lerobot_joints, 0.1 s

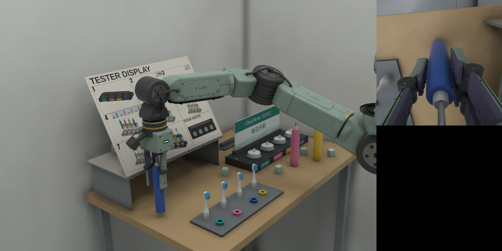R joints -2 113 -92 75 -68 94 -8, 668 391 961, 0 0 -100, 100 -9 0, 26. Torso joints 613. Base. Camera -83 1053 1442, 66 -69 -31, -73 -68 -4
{"j1.pos": -2.3, "j2.pos": 112.7, "j3.pos": -92.1, "j4.pos": 74.8, "j5.pos": -67.8, "j6.pos": 93.9, "j7.pos": -7.6, "grip.pos": 22, "t1.pos": 613.0, "forward.pos": 0.0, "left.pos": 0.0, "turn_left.pos": 0.0}

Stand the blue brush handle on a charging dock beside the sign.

{"j1.pos": 7.0, "j2.pos": 113.2, "j3.pos": -87.5, "j4.pos": 82.9, "j5.pos": -67.5, "j6.pos": 95.1, "j7.pos": -1.0, "grip.pos": 0, "t1.pos": 612.2, "forward.pos": 0.0, "left.pos": 0.0, "turn_left.pos": 0.0}
